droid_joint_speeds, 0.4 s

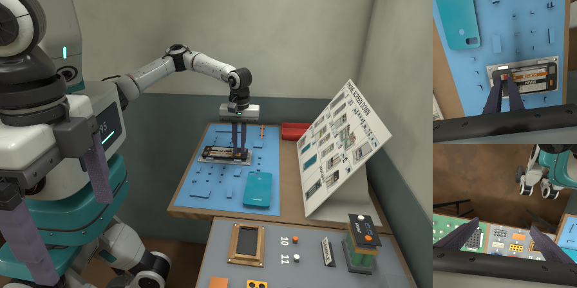R joints 10 134 22 108 -37 101 -152, 292 -330 285, 0 0 -100, 0 100 0, 128. L joints 116 58 -115 101 -77 85 -52, 458 315 39, 0 0 -100, -100 4 0, 14. Torso joints 247. Base. Camera 522 -583 568, -14 86 -49, 99 14 -3

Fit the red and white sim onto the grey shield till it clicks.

[0.00, 0.00, 0.00, 0.00, 0.00, 0.00, 0.00, 0.00, -0.02, 0.00, 0.00, 0.01, -0.01, -0.02, 0.00, 0.85, 0.000, 0.000, 0.000, 0.000]
